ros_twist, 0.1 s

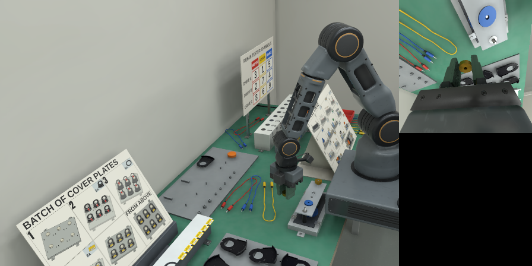R 313 170 129, 1 0 -100, -95 32 -1, 25. Base. Camera -15 1154 878, 49 -75 -44, -86 -50 -11

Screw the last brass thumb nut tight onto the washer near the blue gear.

twist: {linear: {x: -0.006, y: 0.000, z: -0.042}, angular: {x: -0.01, y: 0.03, z: 0.32}}
gripper: {position: 0.014}
cmd_vel: {linear: {x: 0.000, y: 0.000}, angular: {z: 0.00}}
